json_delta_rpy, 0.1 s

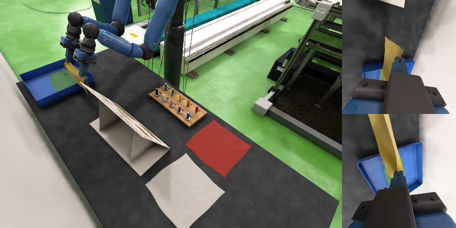R 641 -16 192, 51 5 -86, 86 8 51, 2. L 624 156 192, 50 5 -86, 86 8 50, 2. Base. Camera 753 1059 786, -42 -51 -75, -79 61 3

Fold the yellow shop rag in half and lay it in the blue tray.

{"right": {"position": {"x": 6.2, "y": -15.0, "z": 0.5}, "rotation": {"roll": 0.1, "pitch": -0.5, "yaw": 0.5}, "grip": 0.00}, "left": {"position": {"x": 5.8, "y": -14.7, "z": 0.2}, "grip": 0.00}}
